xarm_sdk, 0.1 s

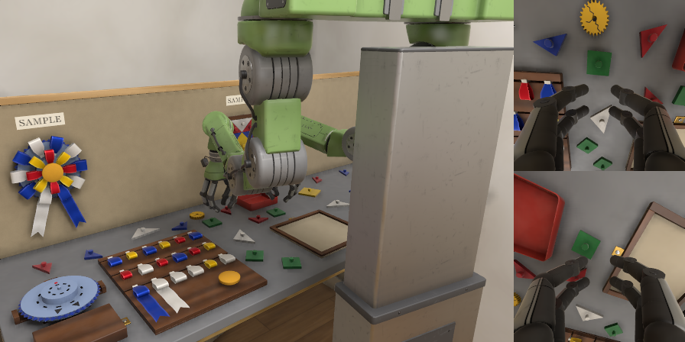R 524 -61 943, 0 0 -100, -79 -61 0, 31, tips 18 -24 147, 18 24 146, -18 24 146, -18 -24 146. L 532 153 943, 0 0 -100, 26 -97 0, 31, tips 18 24 147, 18 -24 146, -18 -24 146, -18 23 146. Base. Camera -614 562 1452, 86 -40 -31, -42 -91 0
right.set_servo_cartesian([524.3, -61.2, 942.9, 179.9, 0.0, -52.1])
right.set_gripper_position(211)
right.move_thumb(18.4, -23.7, 146.6)
right.move_index(18.4, 23.6, 146.5)
right.move_middle(-18.4, 23.6, 146.5)
right.move_ring(-18.4, -23.6, 146.5)
left.set_servo_cartesian([532.4, 152.7, 942.9, 179.8, 0.1, 15.0])
left.set_gripper_position(212)
left.move_thumb(18.4, 23.8, 146.7)
left.move_index(18.4, -23.6, 146.3)
left.move_middle(-18.4, -23.6, 146.3)
left.move_ring(-18.4, 23.3, 146.3)
base.move(0.0, 0.0, 0.0)

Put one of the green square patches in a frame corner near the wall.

right.set_servo_cartesian([523.2, -61.5, 943.5, 180.0, 0.0, -52.1])
right.set_gripper_position(212)
right.move_thumb(18.4, -23.9, 146.6)
right.move_index(18.4, 23.7, 147.0)
right.move_middle(-18.4, 23.7, 147.0)
right.move_ring(-18.4, -23.8, 147.0)
left.set_servo_cartesian([531.1, 152.6, 943.6, 179.9, 0.0, 15.0])
left.move_thumb(18.4, 23.6, 146.1)
left.move_index(18.4, -24.0, 146.4)
left.move_middle(-18.4, -24.0, 146.4)
left.move_ring(-18.4, 23.7, 146.4)
base.move(12.7, 3.6, -0.4)
